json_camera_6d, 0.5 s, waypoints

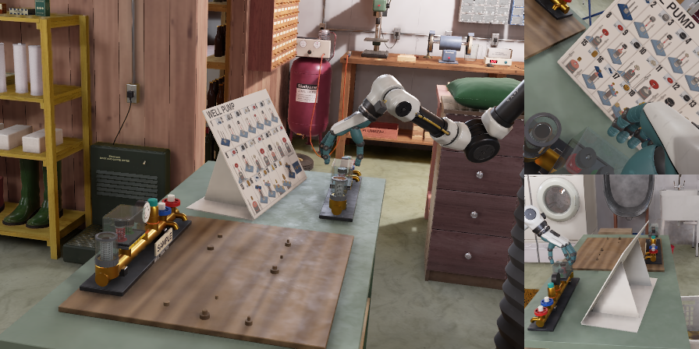R 218 -39 1826, -5 96 28, -99 -9 13, 66, tips 15 6 124, 21 87 126, 4 87 125, -13 87 121, -27 89 109. Base. Camera 1482, 4 -96 -28
{"arm": {"position": [0.218, -0.039, 1.826], "rotation": [-0.149, 0.275, -0.950, -0.988, -0.088, 0.130], "gripper": 0.066, "thumb": [0.015, 0.006, 0.124], "index": [0.021, 0.087, 0.126], "middle": [0.004, 0.087, 0.125], "ring": [-0.013, 0.087, 0.121], "little": [-0.027, 0.089, 0.109]}, "base": [0.000, 0.000, 0.000]}

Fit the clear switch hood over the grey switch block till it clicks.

{"arm": {"position": [0.221, -0.104, 1.807], "rotation": [-0.148, 0.269, -0.952, -0.988, -0.085, 0.129], "gripper": 0.065, "thumb": [0.016, 0.007, 0.124], "index": [0.021, 0.087, 0.126], "middle": [0.004, 0.087, 0.125], "ring": [-0.013, 0.087, 0.121], "little": [-0.027, 0.089, 0.109]}, "base": [0.000, 0.000, 0.000]}
